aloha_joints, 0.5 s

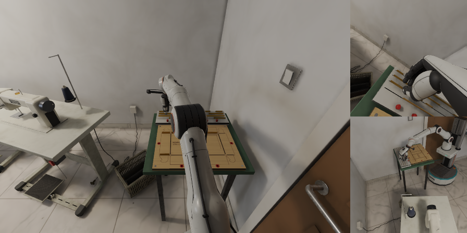R joints 11 46 57 -22 50 3, 863 -162 883, -2 2 -100, 92 -38 -3, 7, tips 21 52 176, 33 80 178, 9 80 177, -14 57 94, -31 55 84. Torso joints 390. Base. Head -23 36. Camera 23 122 1473, 74 -32 -59, -39 -92 0
[0.199, 0.797, 0.991, -0.381, 0.871, 0.044, 0.05, 0.021, 0.052, 0.176, 0.033, 0.080, 0.178, 0.009, 0.080, 0.177, -0.014, 0.057, 0.094, -0.031, 0.055, 0.084, 0.390, 0.000, 0.000, 0.000, -0.400, 0.627]

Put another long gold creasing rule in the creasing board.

[0.204, 0.908, 0.863, -0.380, 0.871, 0.040, 0.05, 0.021, 0.052, 0.176, 0.033, 0.080, 0.178, 0.009, 0.080, 0.177, -0.014, 0.057, 0.094, -0.030, 0.056, 0.085, 0.390, 0.000, 0.000, 0.000, -0.400, 0.627]
